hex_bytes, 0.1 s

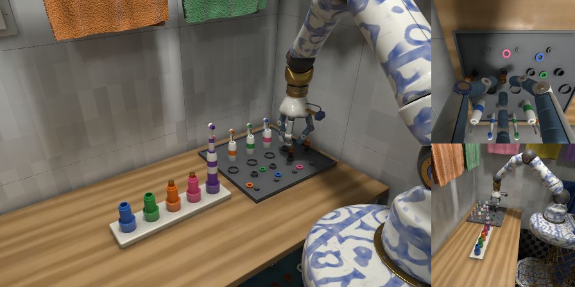R 222 487 862, 1 100 0, -100 1 -6, 27, tips 0 -21 147, 18 10 147, -19 11 147. Base. Camera 567, -1 50 87, 100 2 0

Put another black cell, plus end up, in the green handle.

7FF80084A800800800D09800800800800800800800800800800800800
